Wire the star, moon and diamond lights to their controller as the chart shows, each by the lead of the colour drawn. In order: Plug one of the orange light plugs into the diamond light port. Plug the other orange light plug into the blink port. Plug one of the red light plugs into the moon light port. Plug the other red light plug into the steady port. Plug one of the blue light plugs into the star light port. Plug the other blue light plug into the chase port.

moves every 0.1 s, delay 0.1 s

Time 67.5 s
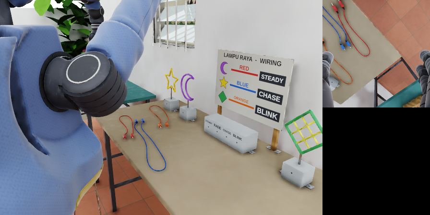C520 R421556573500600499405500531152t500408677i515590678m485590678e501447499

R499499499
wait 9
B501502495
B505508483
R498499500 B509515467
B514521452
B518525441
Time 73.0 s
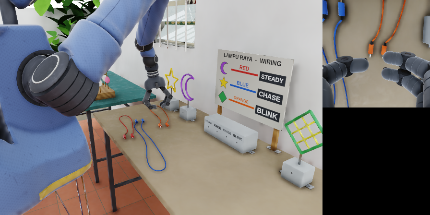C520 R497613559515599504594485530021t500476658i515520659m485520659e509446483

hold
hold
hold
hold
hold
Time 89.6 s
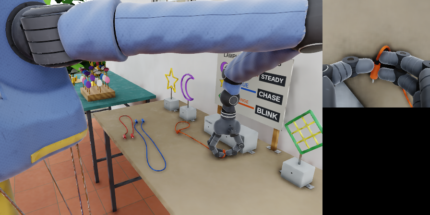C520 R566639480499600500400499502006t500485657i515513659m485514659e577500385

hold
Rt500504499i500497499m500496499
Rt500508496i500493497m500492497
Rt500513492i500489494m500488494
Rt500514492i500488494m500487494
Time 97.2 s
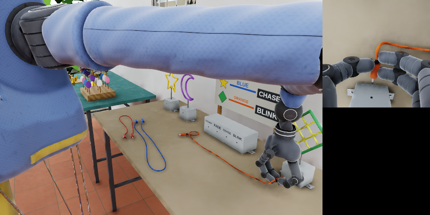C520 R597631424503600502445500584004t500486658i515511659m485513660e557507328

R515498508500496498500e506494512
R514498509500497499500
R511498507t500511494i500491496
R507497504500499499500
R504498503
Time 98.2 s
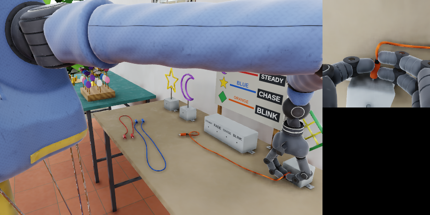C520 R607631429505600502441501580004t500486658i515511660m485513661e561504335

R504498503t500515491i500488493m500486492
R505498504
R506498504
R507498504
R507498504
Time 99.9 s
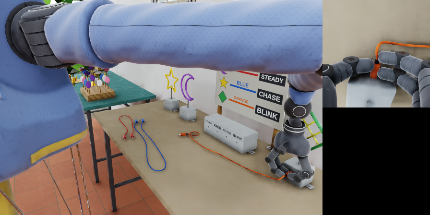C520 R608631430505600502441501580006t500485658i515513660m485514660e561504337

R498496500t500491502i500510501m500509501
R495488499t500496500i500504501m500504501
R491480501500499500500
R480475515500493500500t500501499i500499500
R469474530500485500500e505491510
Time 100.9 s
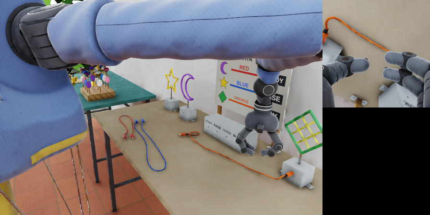C520 R587620454503600504408501540023t500477658i515522660m485522660e566499347

R465496548500459501500e516488545
R465497548499458500500
R464498548499457500500
R464498548500457500500e510492552
R465496548500457500500e508490554
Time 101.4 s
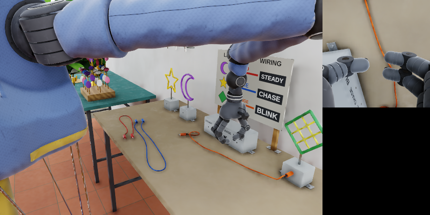C520 R568619479499600502407500464023t500477658i515522660m485522660e574493374

R465495548500457499500e506490556
R464496548500457499500e504491557
R464498548500459500500e501492559
R464497549500461500500e498492560
R464496549500463499500e496493558
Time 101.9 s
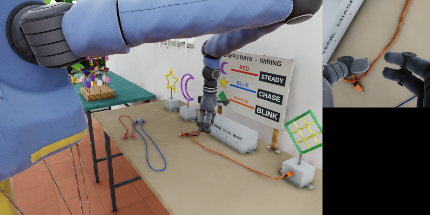C520 R549618504499600501460500408023t500477658i515522660m485522660e576486406

R465497547500466499500e493494557
R467497544500471499500e491495554
R470497539501476500500e491497544
R478497528501484500500
R486498517501491500500
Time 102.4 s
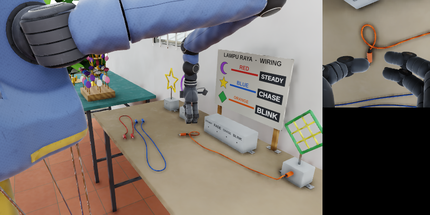C520 R532618527500600500514500401023t500477658i515522660m485522660e571482437

R493498508501496500500
hold
hold
hold
R499508499498499499500
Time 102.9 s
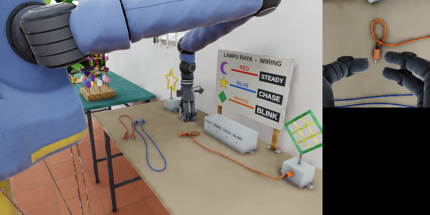C520 R530617530500600501519501402023t500477658i515522660m485522660e570482442

R499518499496497499500
R498530500494496499500
R498535500493495498500e492518532
R498534500495496498500e493518527
R498527500498498499500
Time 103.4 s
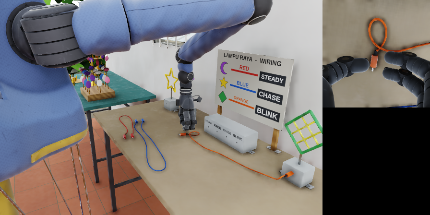C520 R530631530502600491525491404023t500477658i515522660m485522660e567487452

R498518499
R499510498500500499500
R499504499
hold
hold
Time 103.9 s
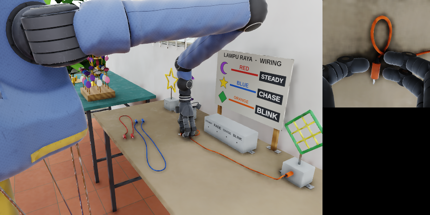C520 R529639530503599490526490404022t500477658i515521660m485522660e566493456

hold
hold
R499498500496500499500
R498498501492500498500i500500501
R497498502
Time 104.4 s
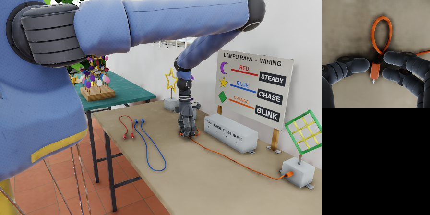C520 R530639530504599487526486405022t500477658i515522660m485522660e566493458

hold
R500498499499500500500
hold
hold
R498499500
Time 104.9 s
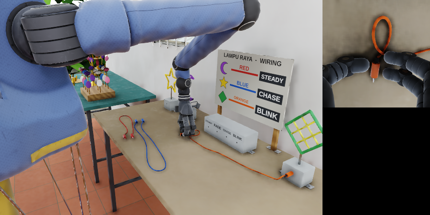C520 R530638530504598483526482405022t500477658i515522660m485522660e563492463

hold
hold
hold
R498499500t500504501i500494500m500495500
R497500500
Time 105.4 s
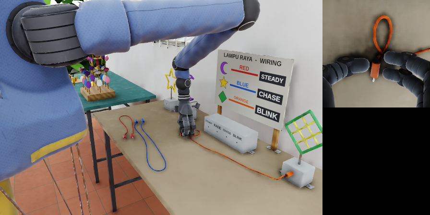C520 R529638530505598483526482405022t500477658i515522661m485522660e563492463

Rt500504501m500495500
R498501499t500503500i500495500m500495500
Rt500498500i500499500m500499500
Rt500501499i500496498m500498499
Rt500502499i500496498m500498499
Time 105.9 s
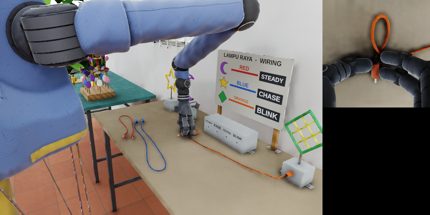C520 R529639530505598483526482405012t500482658i515516661m485516660e563493463

hold
Rm500498499
Rm500498499
Ri500497499
hold
R499499500
hold
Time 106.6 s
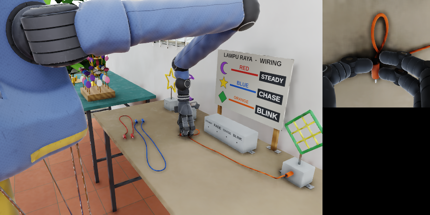C520 R529639530505598483526482405009t500483657i515514660m485515660e563493463

R499496500
R499488499
R500479497500502500500m500498499
R505472488501514500500t500502500i500498500m500498500
R510470477502528500500i500498500m500498500e515490458
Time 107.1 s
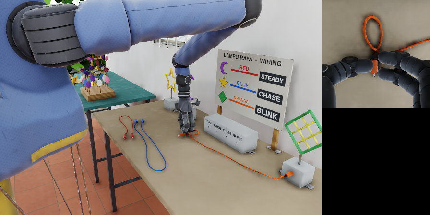C520 R529633529504598483523482404006t500484657i515512659m485513659e564490461

R513478471502537501500t500504501i500496501m500497501e518496448
R509490480501526501500t500504501m500496501e511504467
Rt500504501i500496501m500496501
Rt500504500m500496500
Rt500501499i500498499m500498499
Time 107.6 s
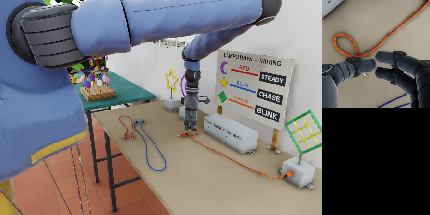C520 R534626520497599485483485403000t500489658i515507660m485509660e570488444

Rt500507496i500494497m500494497
Rt500512492i500490494m500490494
R498498501501497500500i500490494
R495497506503490499500t500502497i500499498m500500498
R492496512505480499500t500490501i500511501m500511501
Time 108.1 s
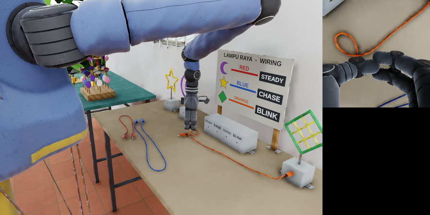C520 R534626520497599486487486402000t500494656i515503658m485504658e570488444

R490495516508469500500t500483504i500518502m500514502
R490495516510465501500t500484504i500514502m500515503e501493493
R492496512508473501500t500491502i500510501m500510502e501496494
R494497508505483501500t500497500
R497498505
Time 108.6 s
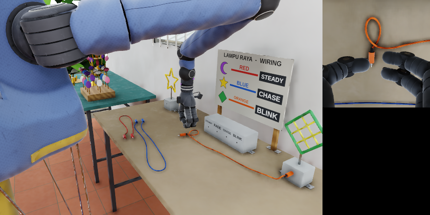C520 R529624528500600498536498407020t500478659i515520660m485520660e570484444

R498498502501498500500
hold
hold
R495504499
R491511498501501500500
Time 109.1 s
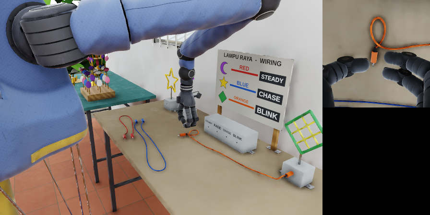C520 R529624529500600500539500408022t500477658i515521660m485521660e570484443

R488520498
R488524498500501500500
R491524499
R495520499
R498513500
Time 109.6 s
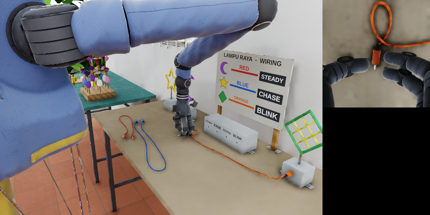C520 R524636528500600500538500408022t500477658i515521660m485522660e570492447

R499508500e500505502
hold
hold
hold
Rt500506500i500496500m500496500
Rt500507500m500495500
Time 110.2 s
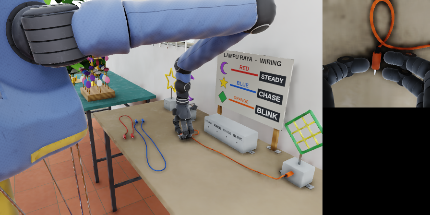C520 R524639528500600500538500408022t500477658i515521660m485521660e570494448

Ri500495500m500495500
Rt500504500i500495500m500495500
Rt500498500i500500501m500499500
Rt500500499i500499499m500499499
Rt500502497i500498498m500498498
